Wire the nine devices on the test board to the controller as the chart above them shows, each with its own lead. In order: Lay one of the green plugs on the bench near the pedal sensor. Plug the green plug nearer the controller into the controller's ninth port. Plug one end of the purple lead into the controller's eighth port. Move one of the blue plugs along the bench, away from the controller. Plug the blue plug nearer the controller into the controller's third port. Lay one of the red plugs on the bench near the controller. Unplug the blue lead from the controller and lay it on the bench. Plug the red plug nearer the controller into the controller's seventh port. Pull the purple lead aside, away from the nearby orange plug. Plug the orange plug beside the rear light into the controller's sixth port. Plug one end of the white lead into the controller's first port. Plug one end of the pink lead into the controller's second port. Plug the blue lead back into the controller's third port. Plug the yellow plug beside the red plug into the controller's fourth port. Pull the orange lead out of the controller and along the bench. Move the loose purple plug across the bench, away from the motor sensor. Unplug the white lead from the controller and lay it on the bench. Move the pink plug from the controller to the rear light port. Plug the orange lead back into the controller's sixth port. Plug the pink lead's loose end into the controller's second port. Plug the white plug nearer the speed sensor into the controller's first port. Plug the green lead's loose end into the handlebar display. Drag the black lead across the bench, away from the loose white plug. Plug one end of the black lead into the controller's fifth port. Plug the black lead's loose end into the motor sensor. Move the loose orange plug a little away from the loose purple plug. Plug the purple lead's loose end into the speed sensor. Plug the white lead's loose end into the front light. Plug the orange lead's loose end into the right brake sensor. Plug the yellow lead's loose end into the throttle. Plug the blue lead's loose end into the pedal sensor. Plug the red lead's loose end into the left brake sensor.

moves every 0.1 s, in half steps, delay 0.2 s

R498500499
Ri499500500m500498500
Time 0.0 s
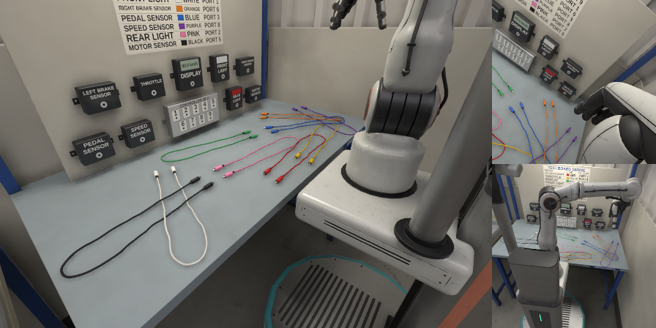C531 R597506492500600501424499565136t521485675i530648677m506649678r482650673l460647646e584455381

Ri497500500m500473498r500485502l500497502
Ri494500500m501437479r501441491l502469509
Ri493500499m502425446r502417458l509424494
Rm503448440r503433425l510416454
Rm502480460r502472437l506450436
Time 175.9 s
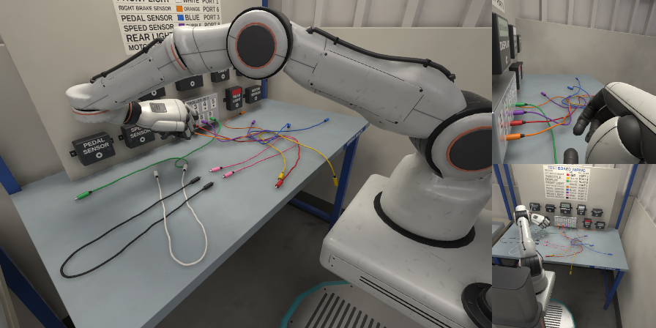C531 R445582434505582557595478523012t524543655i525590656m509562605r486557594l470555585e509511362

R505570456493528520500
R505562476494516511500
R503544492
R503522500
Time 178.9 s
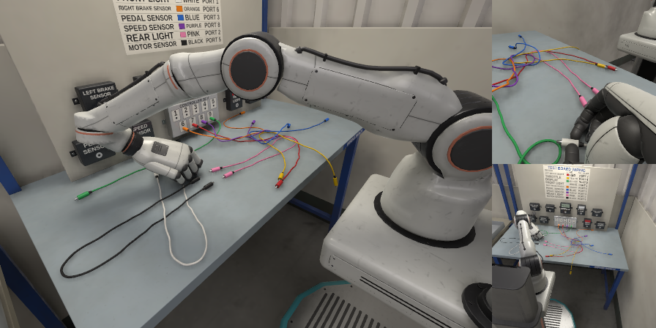C531 R449608417506586551599501487000t525550655i526579657m509562605r486557594l470555584e506519362

Rt501519491i503484492m500500495r500500496l501501496
Rm500500496r500500496
Rt502519490i496484490m500500496r500501496l500501497
Rm500500496r500501496l500501497
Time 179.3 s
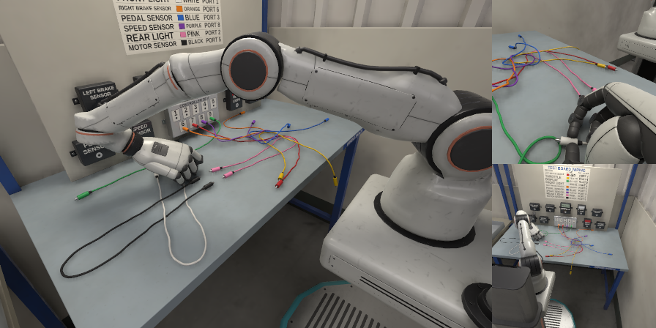C531 R449608417506586551599501487000t525551654i534578656m509562599r486557588l470557579e506519362

hold
Rt504518491m500500496r500501496l500501497
hold
Rm500501497r499501497l500501498
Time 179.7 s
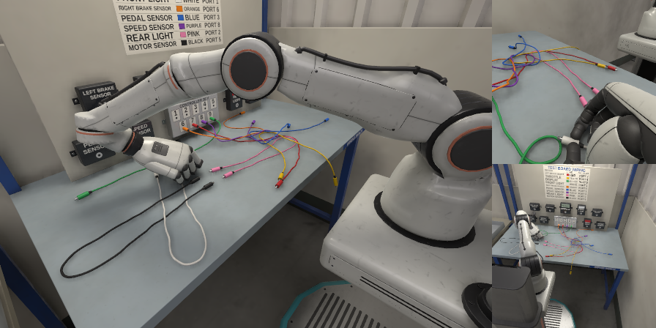C531 R449608417506586550599501487000t524552653i526578656m509562594r486558583l469558575e506519362

R503498500
R503478502i503484491m500502498r499502499
R504452508500498500500
R507428520499488502500t503516492i502485492r500502499
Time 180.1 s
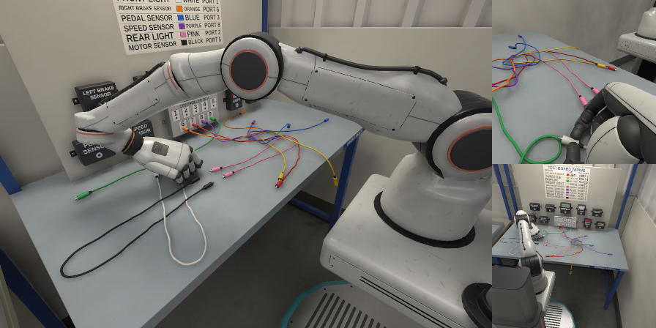C531 R449608417507586550599500487000t525552653i526578656m509563590r486559580l469559573e506519362

R511422536498476506500t503518491i500483490
R511432546497466508500i499483489
R510446547495462506500t503518490
R509456552494456508500i504483490
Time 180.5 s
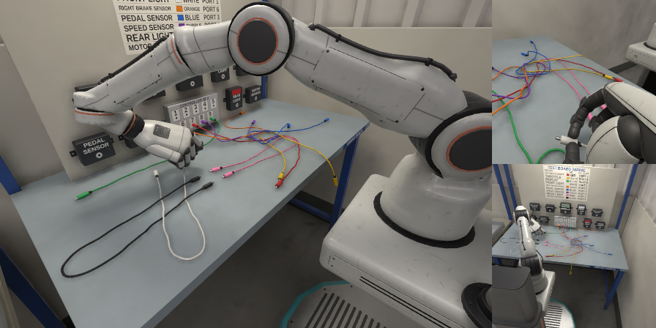C531 R450595422500587550600502497000t525552654i530578657m509564589r486561579l469560573e511506362

R508462556494452511500
R508468560494450511500
R507472565493448510500
R502478571493446510500
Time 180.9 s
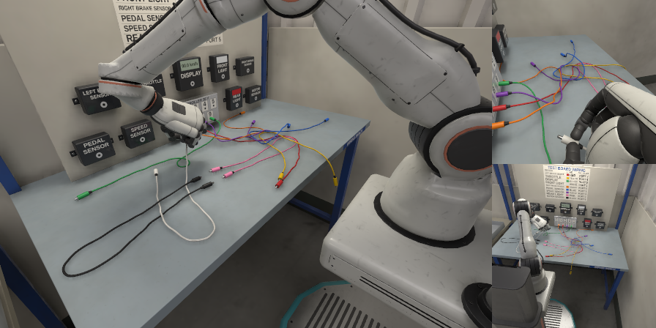C531 R450585433478588543595509529000t525552654i526578656m509564589r486561579l469559572e524487363

R498484576494448511500
R489494582494454511500
R482502579496466509500
R476510562498480506500
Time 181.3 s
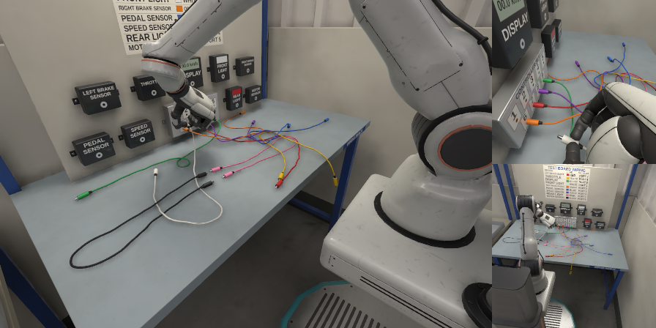C531 R449581448458587526575518563000t525552654i526578656m509564589r486561579l469559572e537476367

R481510536
R490504517
R498500506t503516492i503485491
Rt503512494i502489494m500500499r500501499l500500499
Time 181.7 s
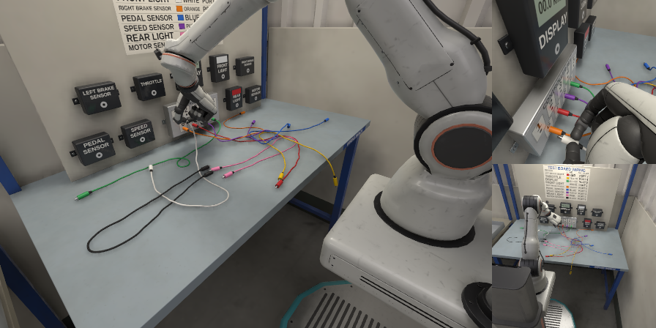C531 R444583460451586516563523574000t525552654i526578656m509564589r486561579l469559572e538478373

Rt502507496i501493496r500501498
Rt502507497r500501499
hold
Rm500500501
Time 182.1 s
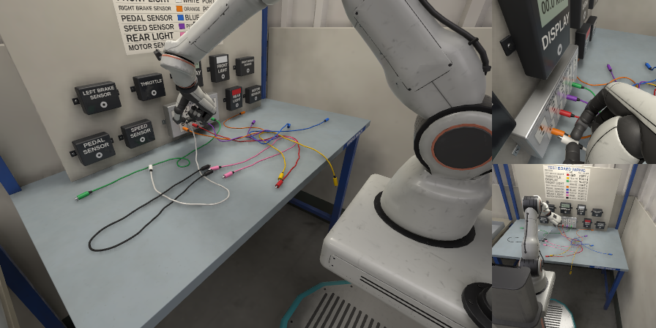C531 R443583461450585516563523574000t526552654i526578656m509564588r486562578l468560572e537479374

hold
R499498502
R492500507498498499500
R486502512498498496500
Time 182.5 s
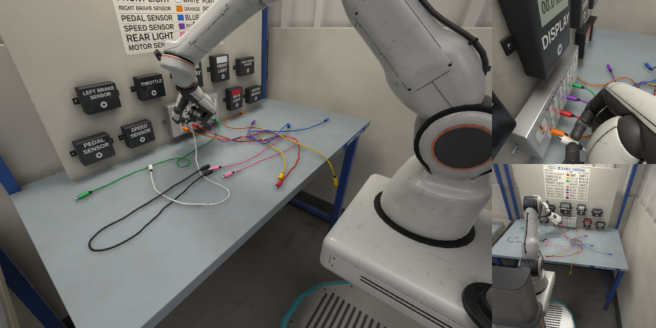C531 R443583461450585516563522574000t526552654i526578656m509564589r486562578l468560571e537479374

R484502515498498496500
R485500514497498498500
R489498512t502510495i502492495r499500501l501500501
R492498507t502512494i502490494
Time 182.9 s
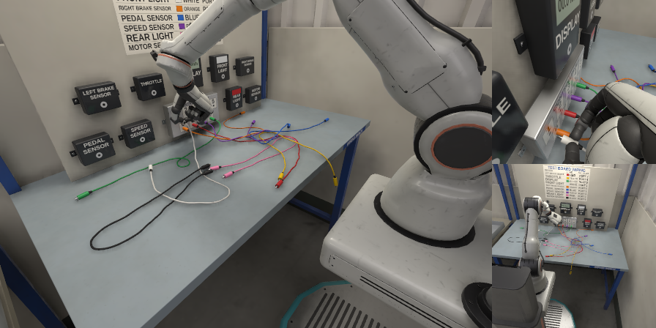C531 R440584463452587515563522575000t526552654i526578656m509564589r486562578l468560571e535482376

R495496504t502511495i502491495l501500500
R498496503t501508497i501493497r500500499
R498498503
R498498503t502510495i501492495
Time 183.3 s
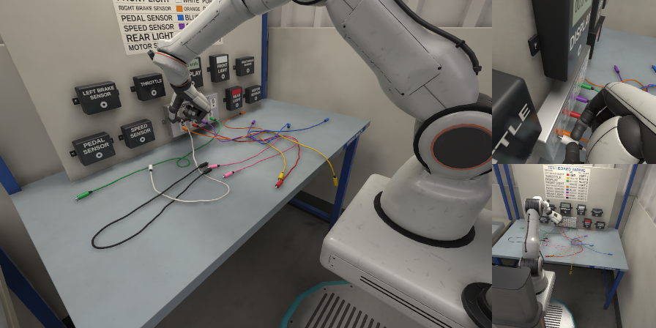C531 R438584465453587514563522575000t526552654i526578656m509564589r485562579l468560572e533485377

Rt503512494i502490494
Rt503514493i503488493
Rt503515492i503486492
Rt503517491i503484490
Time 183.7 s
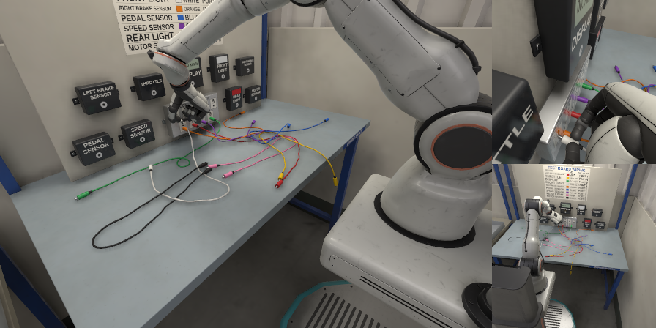C531 R438584465452587514563522575000t525552654i526578656m509564589r486561579l469560572e532485377

Rt503518491i502483490
Rt503515493i502486492
R499494502t502512494i501488493
R498490503t502509495i500490494
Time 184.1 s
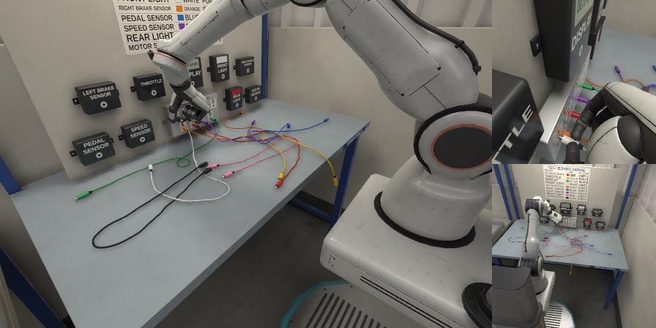C531 R438584465453587514563522575000t526552654i527578656m509564589r486561579l469560572e532485377

R499492504t502508496i501492496
R499490504t502507497i501493497
Rt503506497i501494497
R500492503i501495497
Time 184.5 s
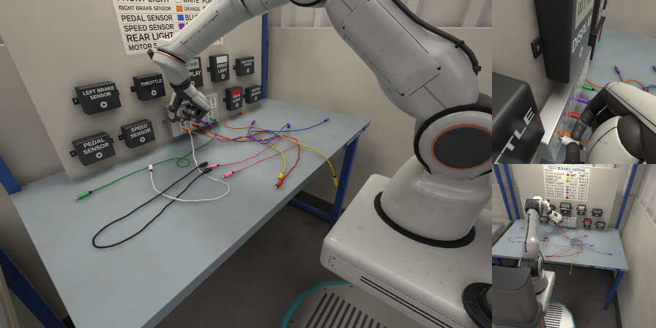C531 R438583465453587514563522575000t525552654i526578656m509564589r486561579l469560572e532485378

R500494503
Rt502505498
hold
Ri501496498
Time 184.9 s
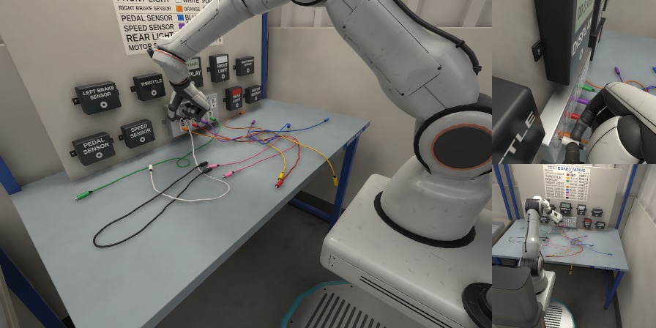C531 R437582466452587514562522575000t526552654i526579656m509564589r486561579l469560572e533485377

hold
hold
Rt502507497i501494497m500499501r500500501l501500501
R499496502t502513494i502488494m500499502r500499502l501499502
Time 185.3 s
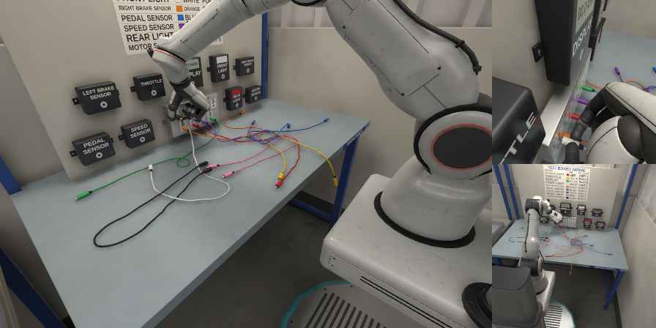C531 R437582466452587514562522575000t526552654i526579656m509564589r486561579l469560572e533485378

Rt503518490i503483490
Rm500501500
R496496505500502500500t503519490i502481489r500501499l500501499
R492494504i499480487m500500499
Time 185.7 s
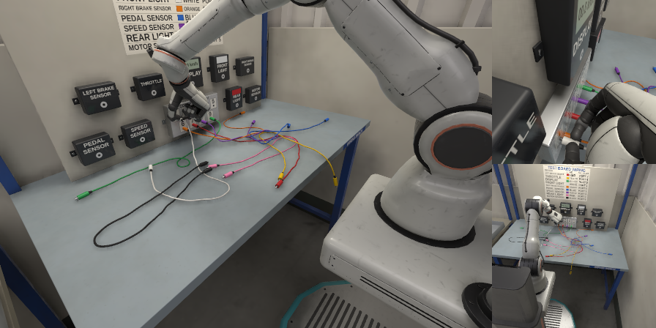C531 R437582466453587514563522575000t526552654i528579657m509563590r486561581l469559573e533485378

R490494503500502500500
R492496504
R491496506500502500500
R491496506
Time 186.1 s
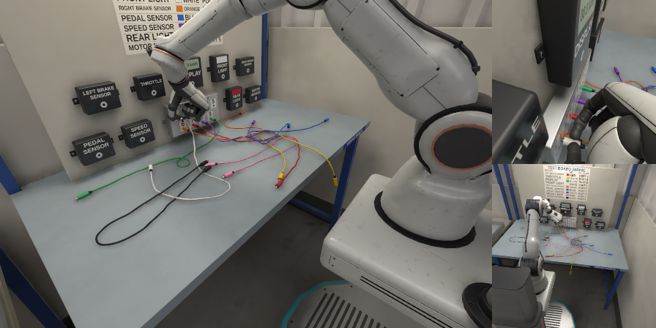C531 R437582466453587514564523573000t523553654i527579657m509564589r486561580l468560572e531487378

R490494507500502500500
R490494507t507519490i503481488
R488494509
R491494506502502501500
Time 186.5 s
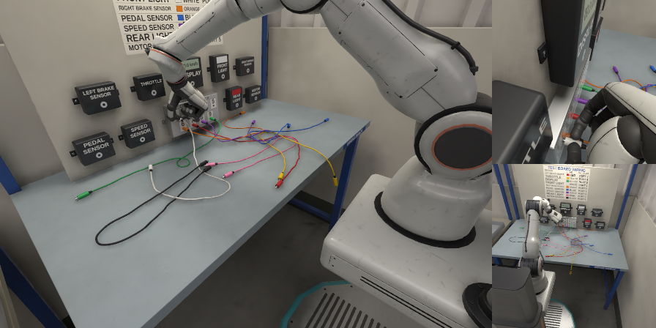C531 R436582467454587515566523572000t523553654i527579657m509564589r486561580l468560572e530488379

hold
hold
R498496503500496500500
R500496503500494500500
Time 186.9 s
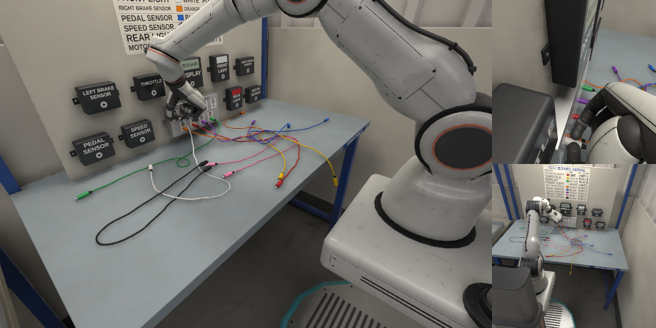C531 R435582467454587516567522571000t524553654i526579657m509564589r486561580l468560572e529489379

R502496501
hold
hold
R502496501502498501500t506516492i502484491m500500499r499500499
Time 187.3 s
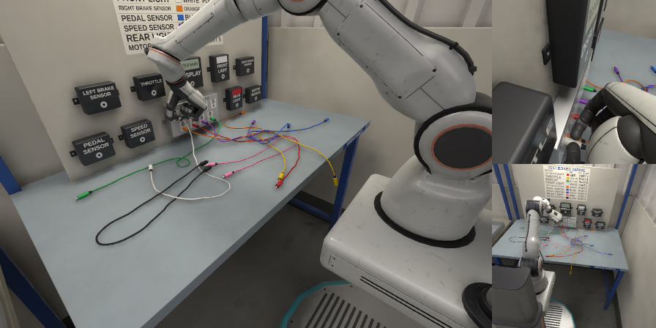C531 R435582467454587514565522573000t524553654i527579657m509564589r486561580l468560572e530488379

Rt506514494i502486493
R503496500t506512494i502489494
R503496500499498502500t506511495i502490495
Rt505510495i502491495
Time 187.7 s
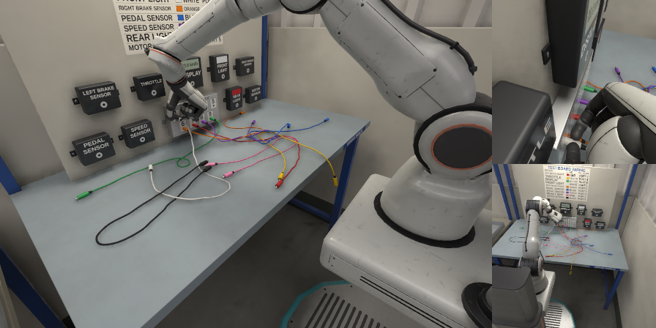C531 R436582467453587515564522573000t525552655i526578657m509564589r485561579l468560572e531488379

R503498500t503509496
Ri501492496
Rt501507497i501493497
Rt499504498i500497498
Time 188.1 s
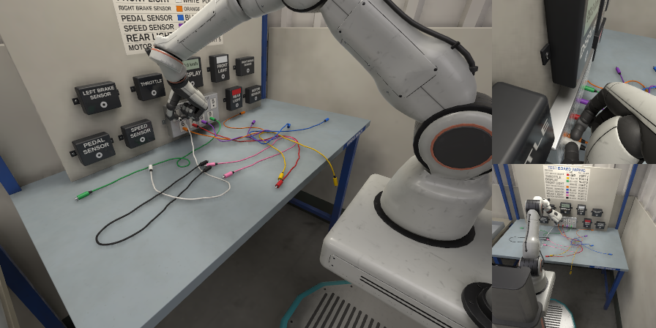C531 R436582467453587514563523574000t527552655i526578657m509564588r485561579l468560572e531487378

Rm500500501r500500501
Rm500500502r500499501l501499501
R504498498m500500503r500499502l501499502
hold
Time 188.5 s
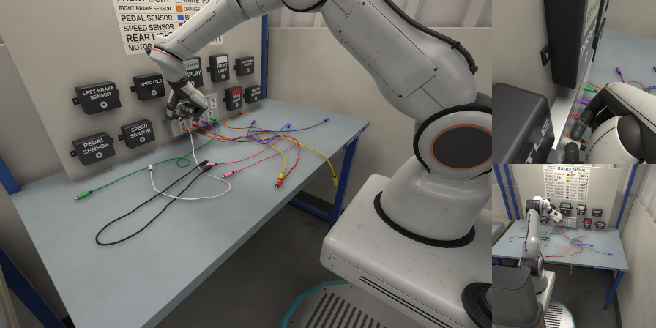C531 R436582467453587514564523574000t526552655i526579657m509564589r485561580l468559572e531487379

R504498498i501496498l501500501
Ri501495498l501500500
Rt500505497m500500499r500501499l501501499
Rt500506497i501494497m500500498r500501498
Rt501505498i501495498m500500499l500500499
Rt500502499i500498499m500500501r500499500l500499500
Rt500499500i500501500r500499501l500499501
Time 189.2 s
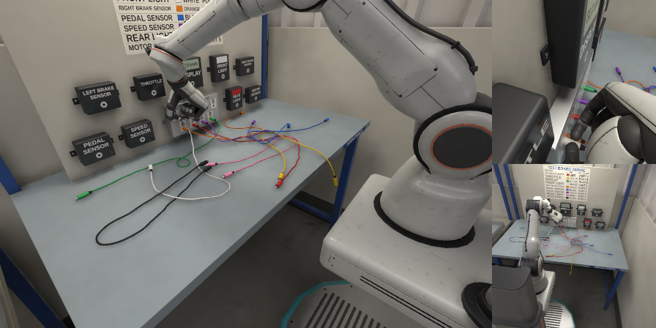C531 R436582467453587514564523574000t526552655i526579657m509564590r486561581l469559573e531487378

Rt500498500i500502500
Rt500497500i500502500
Rt500497500i500503500
Rt500495500i499507500m500499502r500499502l501500502
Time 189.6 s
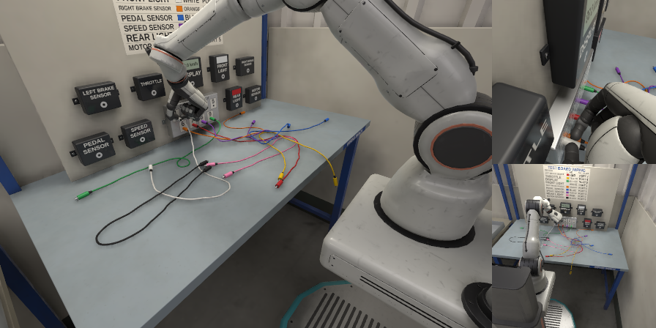C531 R436582467453587514564523574000t526551655i526580657m509564591r486560581l468558574e531487378

Rt499497500m500499507r500500505
Rm500500509r500499506l502496505
Rt499500500m500500508r500499503l501497505
R504494498t499500500m500500503r500500503l501498504
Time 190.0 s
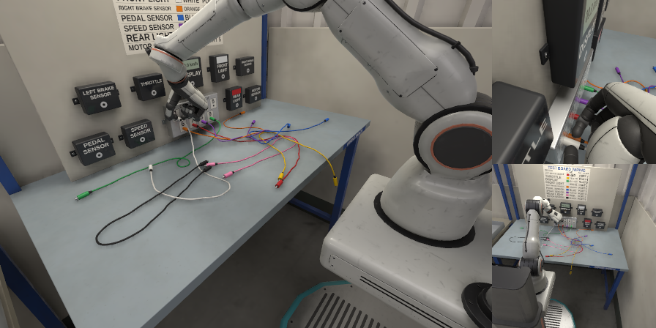C531 R436582467453587514564523574007t526546655i525586657m509563594r486560584l469558576e531487378

R514480495m499500503r500500503l501500503
R523462489502498501500m499500503
R535454479506488499500m500500503r500500503l501500502
R545458469507476498500t500498500i500502500m500500502l500500502
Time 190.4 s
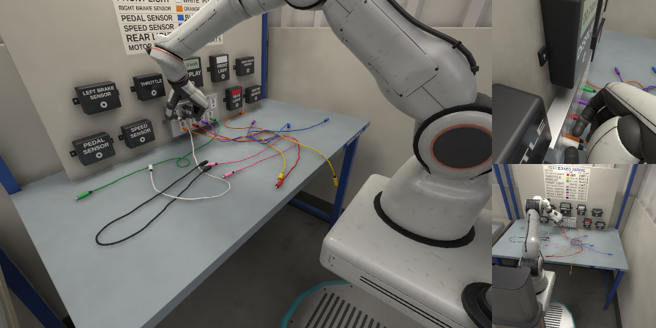C531 R437579466452587514563523574008t525546655i525588657m509562602r486559589l470555582e534483377

R547470463506468495500r500499502
R544484461506464495500l500501502
R544496458506460495500r500499501
R547502453508458496500i499500499r500499501
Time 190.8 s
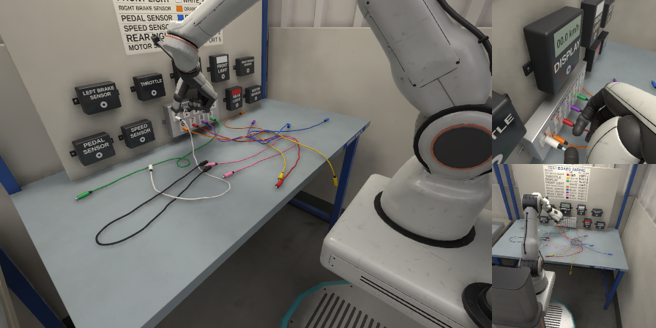C531 R445572460452587510551518584010t524544655i525589657m509562605r486559592l470555584e544473371

R548506449508456496500r500499501
R551510441508452496500
R554514438508452499500
R559520434507450500500
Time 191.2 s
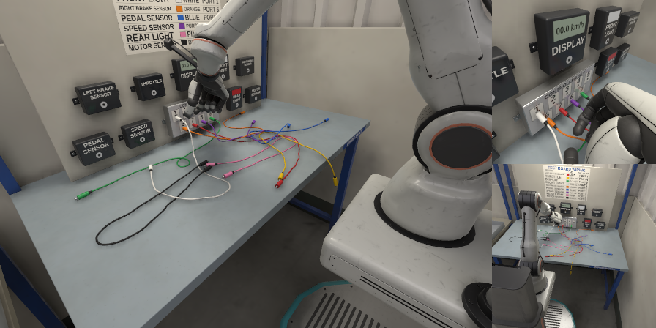C531 R456573448454589500518509598011t524544655i525590656m509562605r486557593l470555585e560463363

R561524428509446502500
R563526425508446503500
R554526433505456504500
R542526447504466505500
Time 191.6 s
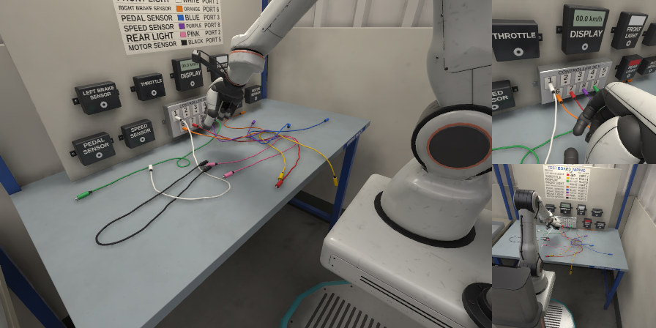C531 R467577435456589490483502599011t524544655i525590656m509562605r486557594l470555585e570459358

R535530453502470504500
R540532450501468506500
R549540437501460508500
R550552435498460509500
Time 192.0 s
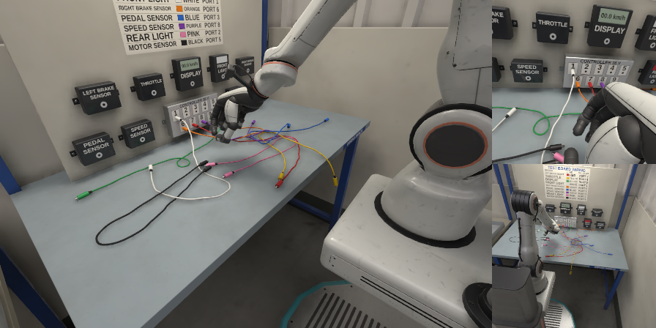C531 R477582421458589482455497589011t524544655i525590656m509562605r486557594l470555585e577457354

R541564448491468506500
R527566467489480502500
R514554488490492497500
R504536498491498496500
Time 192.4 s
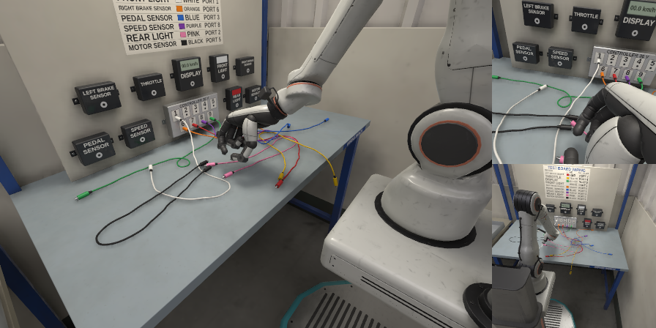C531 R488594407460586469431495573011t524544655i525590656m509562605r486557594l470555585e574459362

hold
R502502501
hold
hold
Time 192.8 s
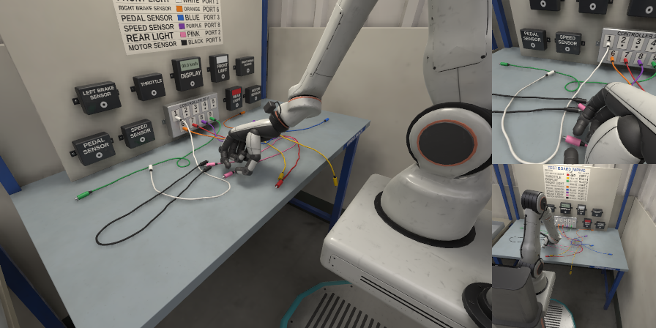C531 R489601406463585464430500571011t524544655i525590656m509562605r486557594l470555585e571460366

R494504505501492498500t500499500i500501500
R488510513501484498500
R485514516500482500500
R489514514500484500500
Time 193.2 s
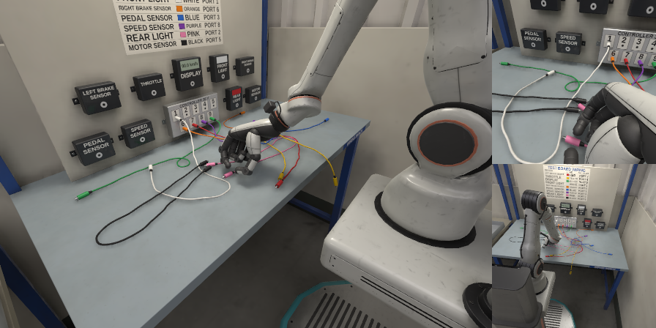C531 R488601406464586463428500570011t525543655i525590656m509562605r486557594l470555585e570461367

R494514508
R499514504
R499512502
R500510500
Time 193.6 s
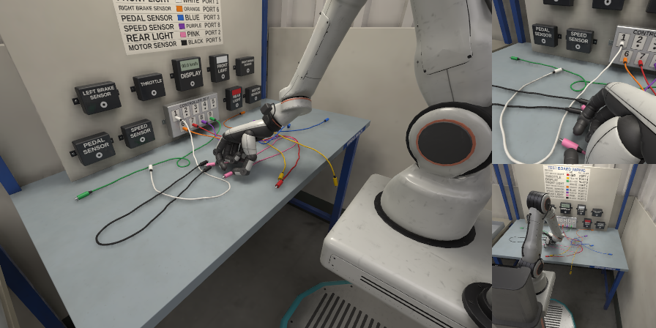C531 R486605409469586459421500561012t524543655i525590656m509562605r486557594l470555585e566464374

R500506500
R502502501
hold
R501502498
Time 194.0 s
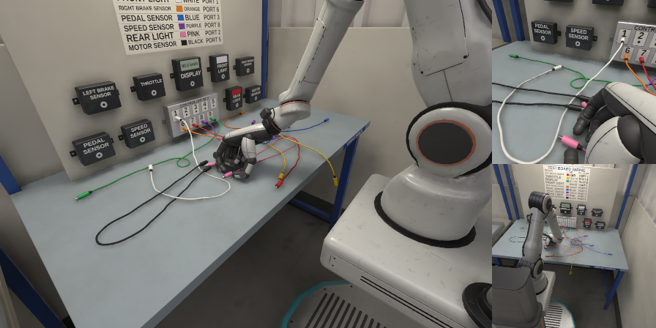C531 R485607409469586460421500561012t525543655i525590656m509562605r486557594l470555585e565466377

Rt499503500i500498500
Rt499505500i500496500
hold
Rt499503500i500496500
Ri500496500
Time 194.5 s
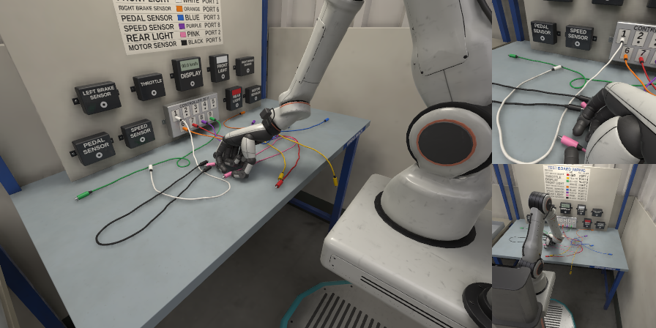C531 R485607409469586460421500562007t525546654i525588656m509562605r486557594l470555585e565466377

Rt499502500i500496500m500500501
Rt499503500i500496500
Ri500496500
Rt500503500i501495500
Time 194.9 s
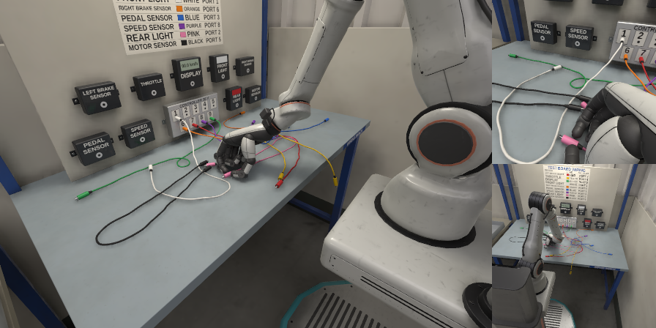C531 R485607409469586460421500562003t525549654i525584656m509562605r486557594l470555585e565466376

Rt500503500
Rt500502499i500498499l500500499
Rt500509496i501492495m500500496r500501497l501500497
Rt502516492i503485491r500500496l501501496
